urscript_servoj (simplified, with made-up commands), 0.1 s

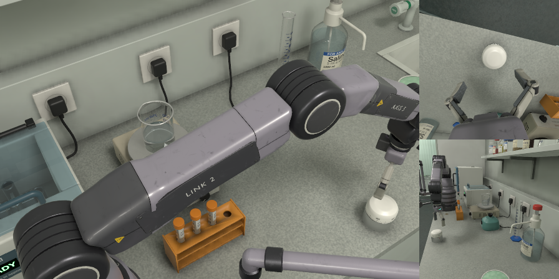R joints 49 70 53 0 58 -121, 398 -451 114, 0 0 -100, -95 31 0, 92. Camera -221 -247 823, 67 17 -72, 23 -97 -2
servoj([0.8481, 1.2166, 0.9180, 0.0007, 1.0060, -2.1080])
rq_move(1)

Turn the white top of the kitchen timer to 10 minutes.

servoj([0.8073, 1.2303, 0.8548, 0.0008, 1.0557, -2.3115])
